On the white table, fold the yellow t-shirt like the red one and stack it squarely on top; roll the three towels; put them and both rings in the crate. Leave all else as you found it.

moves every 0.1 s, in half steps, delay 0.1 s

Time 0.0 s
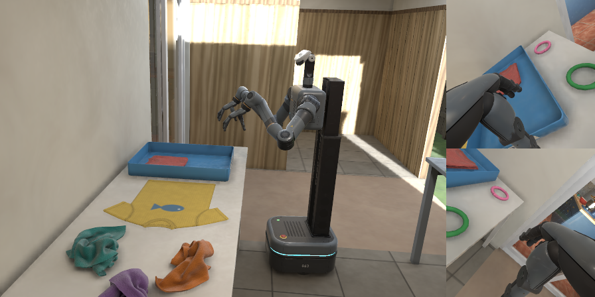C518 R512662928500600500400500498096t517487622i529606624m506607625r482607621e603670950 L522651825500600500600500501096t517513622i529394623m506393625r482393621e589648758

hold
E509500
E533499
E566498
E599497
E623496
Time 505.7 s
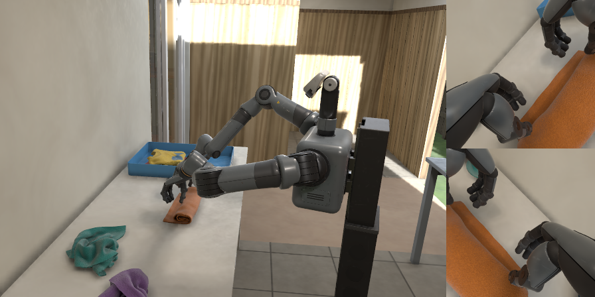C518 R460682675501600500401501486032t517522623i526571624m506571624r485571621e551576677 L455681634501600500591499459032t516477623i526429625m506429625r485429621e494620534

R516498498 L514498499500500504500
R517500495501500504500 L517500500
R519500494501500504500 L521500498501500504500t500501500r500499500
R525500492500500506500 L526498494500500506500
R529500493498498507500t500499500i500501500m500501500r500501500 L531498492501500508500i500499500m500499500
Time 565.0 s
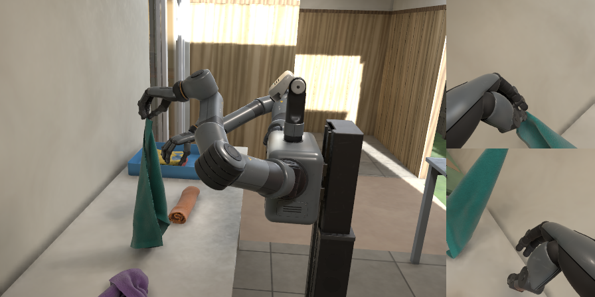C518 R454637625471594483419466453044t517517623i526577625m506577625r485578621e567580682 L443573555452587515582550473000t517456621i525441625m506444624r487449621e501578457

R500508500 L464544516502502504500
R500508500502502498500 L464546516502500504500
R502508500502502498500 L466544516
R504508500502502496500t500501500 L468544518500500504500e483516508
R502508500 L468544518500502504500
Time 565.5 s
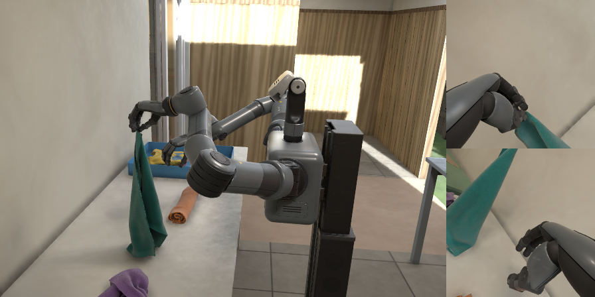C518 R455639625472595485417468454044t517517623i526576625m506577625r485577621e567580682 L433584560450585516581552474000t517456621i525441625m506444624r487449621e496583459

R502508500502500498500 L466544518500502504500
R502508500502502498500 L466546516
R500506500502502498500 L468542516502500504500
L481526508
hold
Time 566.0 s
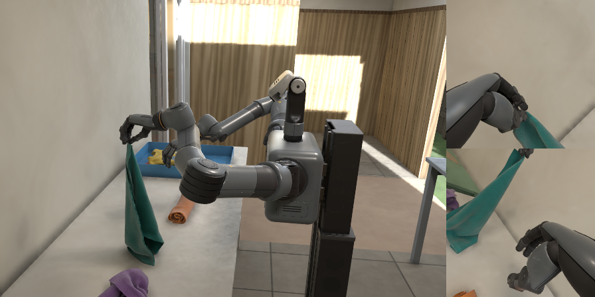C518 R455641625475596486416471454043t517517623i526576625m506577625r485577621e566581682 L425596564448584517579555473000t517456621i525441625m506444624r487449621e491589462

L502498500
hold
hold
hold
L498500500
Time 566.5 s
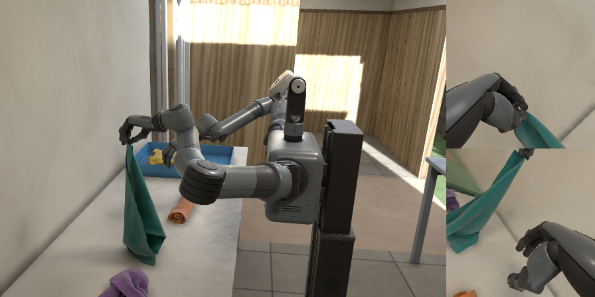C518 R455641625474596486416471454043t517517623i526576625m506577625r485577621e566581683 L424596564448583518579555474000t517456621i525441625m506444624r487449621e490590462

R502500500
hold
hold
hold
hold
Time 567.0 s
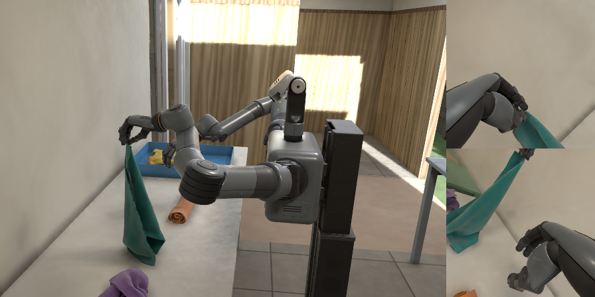C518 R455641625474596486416471454043t517517623i526576625m506577625r485577621e566581682 L424596564448583518579555474000t517456621i525441625m506444624r487449621e490590462

R500502500500500498500m500499500 L485518506
R502506500502502496500 L471538513500502502500
R500508498 L464550516500502504500
R500508498502502498500i500499500r500499500 L464554518503500506500e483530514
R502508500502502498500 L464554516503500506500
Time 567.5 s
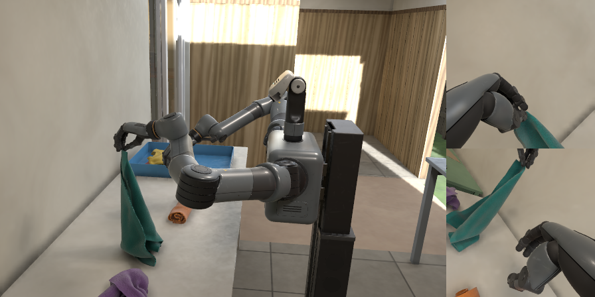C518 R455643625476596487415473455042t517517623i526576625m506576625r485577621e565582683 L418604567446582518578557473000t517456621i525441625m506444624r487449621e488594464

R504508500502502498500 L466554516
R504508500 L466554518502502504500
R502508500502500496500 L464556518503502506500
R500508500502502496500t500501500 L464554516
R500506500502502498500 L464554516500500504500e486530522
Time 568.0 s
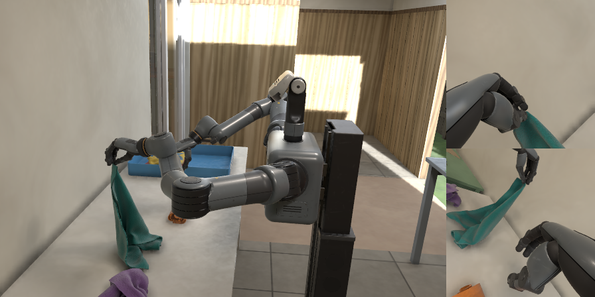C518 R456645625479597489414476456042t517517623i526576625m506576625r485576621e564583683 L408619572443580520575560474000t517456621i525441625m506444624r487449621e483604469

R502508500502502498500 L466554516503500506500e488528521
R504506500i500499500r500499500 L466554518503502506500e490536521
R502506498502502496500m500499500 L464554516503502506500e490540523
R502508498 L464556516
R502508498 L467558514500500504500
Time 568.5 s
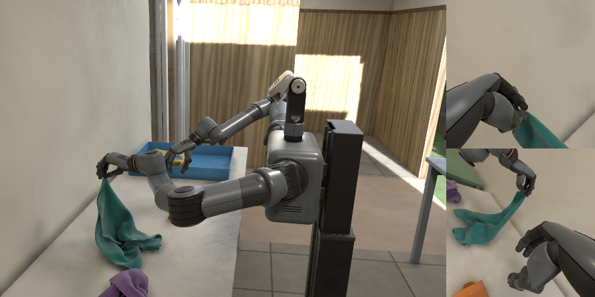C518 R456647625481598491412479457041t517518623i526575625m506575625r485575621e563584684 L398634576440577522573564474000t517456621i525441625m506444624r487449621e480613475

R502508500502502498500 L469560513500500504500
R502508498502502496500 L471564511502500504500
R502508496502502496500 L471566511502500504500e497538528
R502510496502502496500 L469566511502500504500
R502510498502502496500 L469564511502500504500
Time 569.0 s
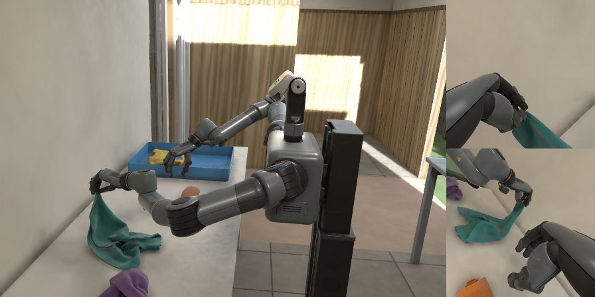C518 R457649625484598492411482458040t517518623i526575625m506575625r485575621e562586684 L389651580438575522571566475000t517456621i525441625m506444624r487449621e479624482

R502510498 L471564511502500504500
R502508496502502498500 L471562513501500506500e502536538
R502508496502502496500 L471564513
R502508498 L471560511502500504500
L483538506
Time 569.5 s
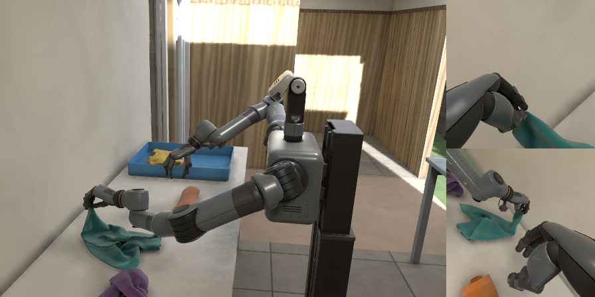C518 R457652624487599494410486459040t517518623i526575625m506575625r485575621e560588685 L381668583435573523568569475000t517456621i525441625m506444624r487449621e479634492

hold
hold
hold
hold
hold
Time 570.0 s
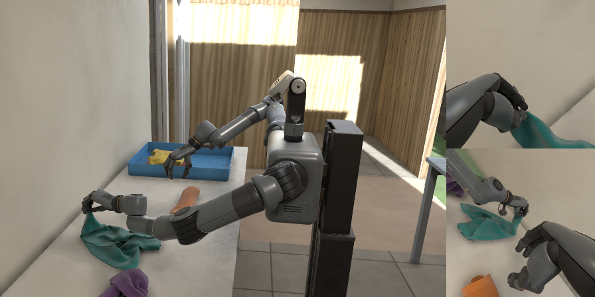C518 R458652624487599494410486459040t517518623i526575625m506575625r485575621e560588685 L380671584435572524568570476000t517456621i525441625m506444624r487449621e480638496

hold
hold
L494514501498500498500
L486528504
L485534508500502498500
L485534506500500496500
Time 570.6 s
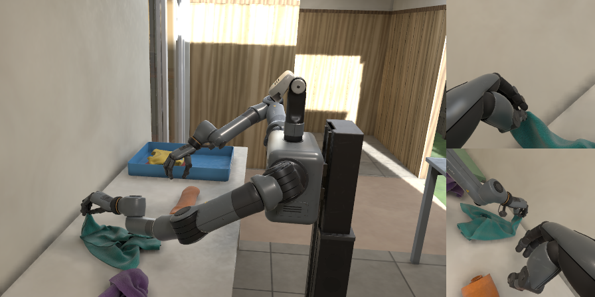C518 R458652624487599494410486459040t517518623i526575625m506575625r485575621e560588685 L378674584435573523568569475000t517456621i525441625m506444624r487449621e480639498

L487534506
L489532505500500498500t505473486
L490520503498500498500t503481491i499517493m500507497r500499500
L494508501498500496500t501496498i499508497m500501499r500495500
L496502500500500496500t500510502i500499499m500495500r499490500
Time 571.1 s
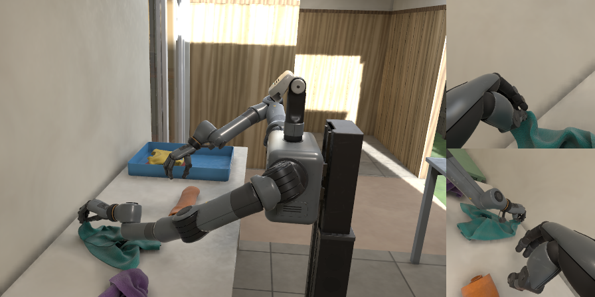C518 R457652624487599494410486459040t517518623i526575625m506575625r485575621e560588685 L375683586437574522570567475000t517456622i525441625m506444624r487449621e481642505

Li500501499m500497500r499494500
L498502500500500498500t501515502i501494500m500492500r499491500
L498502500498500496500t500506501i500497500m500498500r500497500
L498500498498500496500t500507500i501493500m500494500r499493500
L499498494497500494500t500501500i500497500m500498500r500498500
